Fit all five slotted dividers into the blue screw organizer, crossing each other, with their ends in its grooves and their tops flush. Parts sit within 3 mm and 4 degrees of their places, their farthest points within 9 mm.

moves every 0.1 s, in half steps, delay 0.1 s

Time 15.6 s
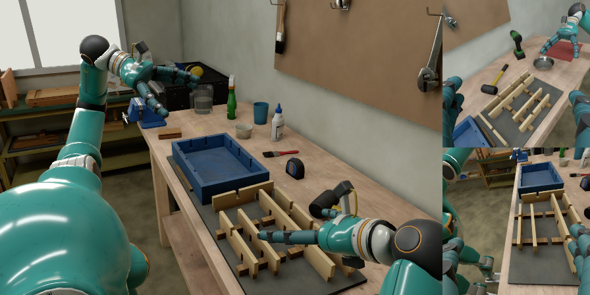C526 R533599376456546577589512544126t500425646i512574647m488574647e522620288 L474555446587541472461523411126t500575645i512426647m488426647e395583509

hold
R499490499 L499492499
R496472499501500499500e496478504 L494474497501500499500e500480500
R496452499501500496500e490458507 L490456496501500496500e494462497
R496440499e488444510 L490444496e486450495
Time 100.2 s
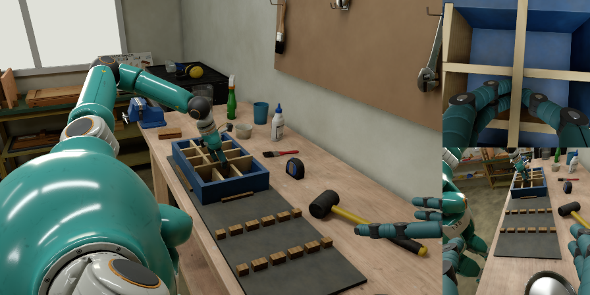C526 R567583360451546574586511549126t500425646i512574647m488574647e540597288 L498637513530593520541507409005t500512644i512490646m488490646e412555507

L498516501
L500516500
L497516499
L497514499
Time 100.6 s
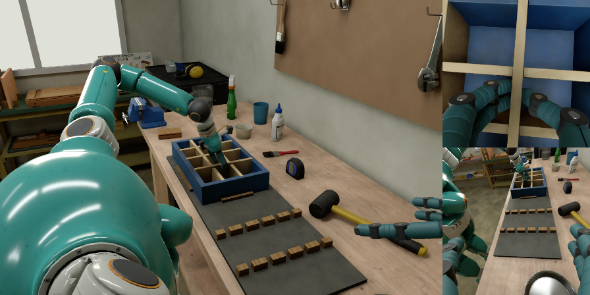C526 R567583360451546575586511549126t500425646i512574647m488574647e540597288 L498639513530593520541507409005t500512644i512490646m488490646e413555507

L497514499
L497514499
hold
hold
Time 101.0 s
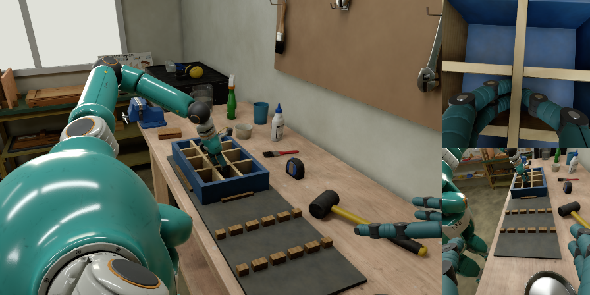C526 R567583360451546575586511549126t500425646i512574647m488574647e540597288 L498640513530593520541507409005t500512644i512490646m488490646e413556507

hold
hold
L498506501t500486494i500512495m500512495
L498502501t500501500i500501500m500501500
Lt500501500i500499500m500499500
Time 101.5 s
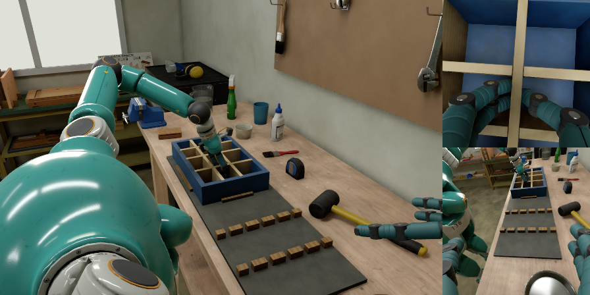C526 R567583360451545574586512549126t500425646i512574647m488574647e540597288 L498640513530593520541507409005t500512644i512490646m488490646e413556507

Lt500502500i500497500m500497500
L499502498t500503500i500496500m500496500
Lt500505500i500493500m500493500
Lt500506500
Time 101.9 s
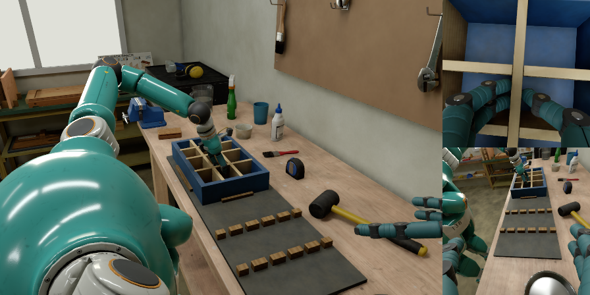C526 R567583360451546575586511549126t500425646i512574647m488574647e540597288 L498641513530593520541507409012t500516645i512486646m488486646e413556507

Lt500503500
L501486502t500507500i500492500m500492500
L501460502t500512500i500488500m500488500
L497432499t500511500
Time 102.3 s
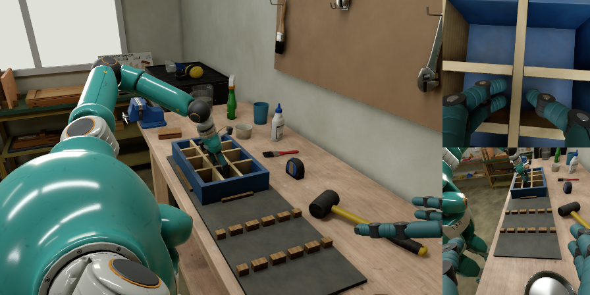C526 R567583360451546575586511549126t500425646i512574647m488574647e540597288 L498638513530593520541507409026t500522645i512479646m488479646e413556507

L491412497t500507500
L483404493t500503500
L473408489
L472422491501500502500
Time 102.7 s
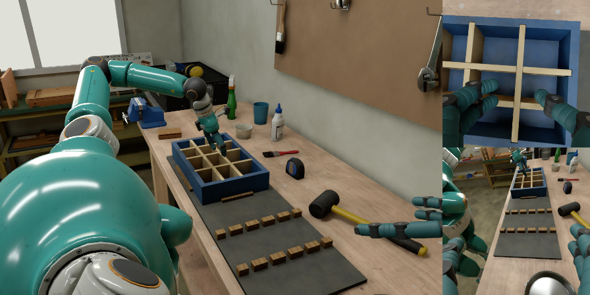C526 R567583360451545575586511549126t500425646i512574647m488574647e540597288 L495619512530593520541506409044t500532645i512470646m488470646e405555506

L477444492
L487466495
hold
hold
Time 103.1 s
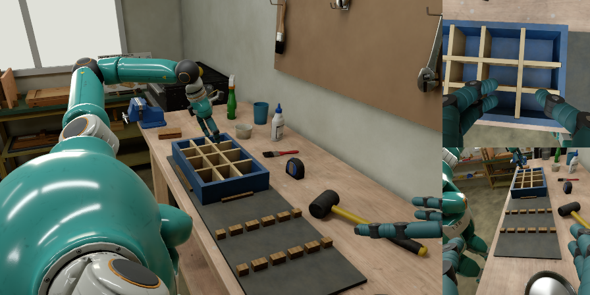C526 R567583360451545575586511549126t500425646i512574647m488574647e540597288 L491608510530593520541507409045t500532645i512470646m488470646e400556504

hold
hold
L500500500
hold
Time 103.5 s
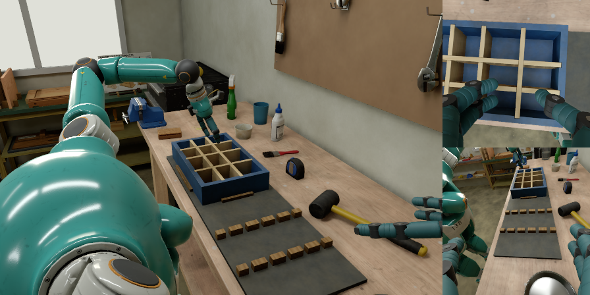C526 R567583360451546574586511549126t500425646i512574647m488574647e540597288 L491608510529593520541507409045t500532645i512470646m488470646e400556504

hold
hold
hold
hold
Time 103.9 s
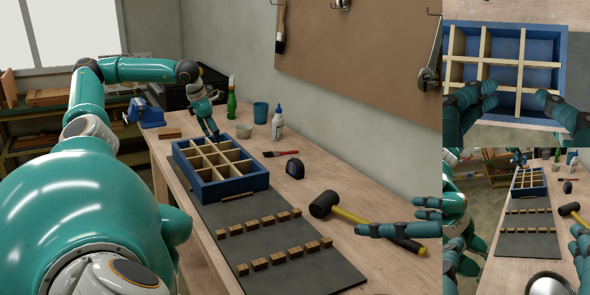C526 R567583360451546574586511549126t500425646i512574647m488574647e540597288 L491608510529593520541507409045t500532645i512470646m488470646e400555504

done
